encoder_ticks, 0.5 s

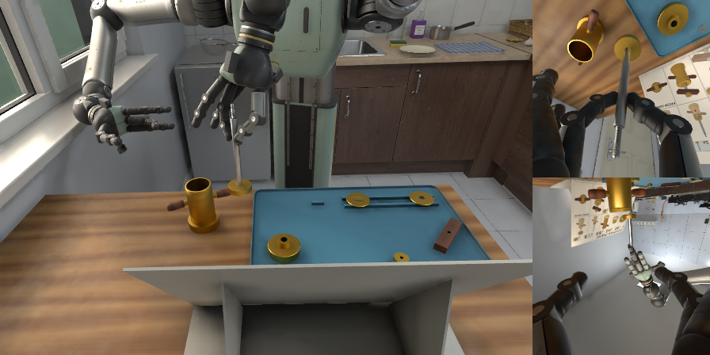R joints 78 85 -118 108 23 50 -20, 480 -253 170, 34 94 0, -94 34 0, 80, tips 0 -50 145, 23 102 129, 0 48 147, -23 102 129. L joints 124 26 -107 112 -65 7 67, 550 40 243, 35 -17 -92, 36 93 -4, 4, tips 0 13 144, 23 -78 145, 0 -9 146, -23 -78 145. Torso joints 741. Base. Camera 1038 292 505, -78 -31 -55, -35 94 -3
2933,3014,703,3279,2313,2612,1817,80,0,-50,145,23,102,129,0,48,147,-23,102,129,3455,2345,827,3324,1310,2128,2813,4,0,13,144,23,-78,145,0,-9,146,-23,-78,145,741,0,0,2048

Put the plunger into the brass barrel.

2934,3015,704,3281,2310,2609,1815,80,0,-50,145,23,102,129,0,48,147,-23,102,129,3441,2215,856,3237,1348,2147,2783,0,0,-5,135,23,-78,145,0,20,129,-23,-78,145,741,0,0,2048
